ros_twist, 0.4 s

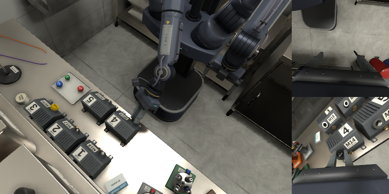R 628 157 75, 71 0 -71, -41 -82 -41, 22. L 316 325 164, 0 0 -100, 0 100 0, 110. Camera 893 351 840, -42 -26 -87, -64 77 8

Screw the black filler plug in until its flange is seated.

right_twist: {linear: {x: 0.000, y: 0.000, z: 0.000}, angular: {x: 1.33, y: 0.00, z: -1.32}}
right_gripper: {position: 0.000}
left_twist: {linear: {x: 0.000, y: 0.000, z: 0.000}, angular: {x: 0.00, y: 0.00, z: 0.00}}
left_gripper: {position: 0.110}
